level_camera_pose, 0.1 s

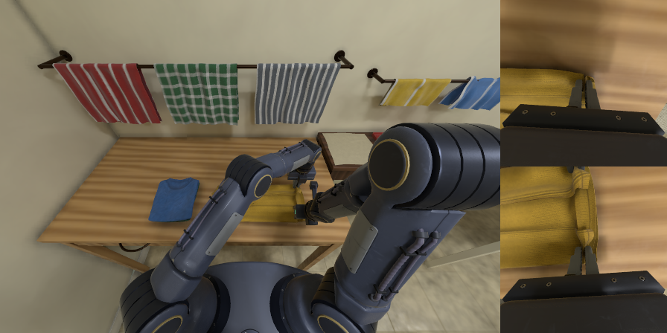R 216 647 302, 1 94 34, 100 -1 0, 6. L 216 648 448, 1 100 0, 100 -1 -1, 6. Base. Head 0 49. Camera 1502, 0 75 66, 100 0 0
R554662326501594534600499500006 L554662362501600500600499499006 B500500500 E500500

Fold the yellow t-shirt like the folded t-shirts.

R552656326503594534600497500001 L552657362502600500600498499007 E499500
